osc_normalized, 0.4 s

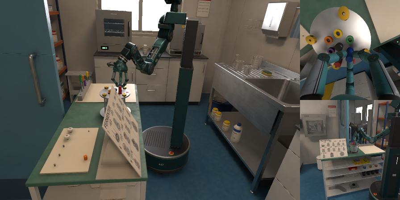R 313 491 203, 2 5 -100, -73 -69 -5, 18, tips 0 -18 152, 13 8 152, -15 9 152. Base. Camera -42 1621 655, 12 -90 -43, -99 -16 5

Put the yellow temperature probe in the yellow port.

[0.000, 0.000, 0.000, 0.000, 0.000, 0.000, 0.67, 0.000, -0.012, 0.006, 0.025, 0.013, 0.004, -0.014, 0.004, 0.000, 0.000, 0.000, 0.000]
